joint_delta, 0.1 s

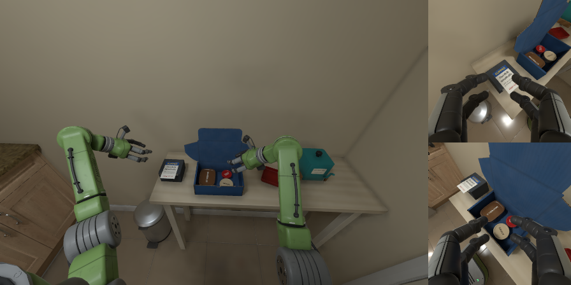R joints 1 -12 77 62 71 -117 94, 593 -73 232, 45 52 -73, 73 -68 -4, 38, tips 18 -27 146, 18 27 146, -18 27 146, -18 -27 147. L joints 33 13 65 43 88 -127 78, 628 347 245, 53 -46 -71, -66 -75 0, 40, tips 18 28 146, 18 -28 146, -18 -28 147, -18 28 146. Torso joints 757. Base. Camera 119 5 734, 77 3 -64, 4 -100 0

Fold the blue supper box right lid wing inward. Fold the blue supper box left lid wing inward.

R562627471374585439433501t500500500i500501500m500501500r500500500 L443597434434488506456501t500500500i500500500m500500500r500500500 B500500500
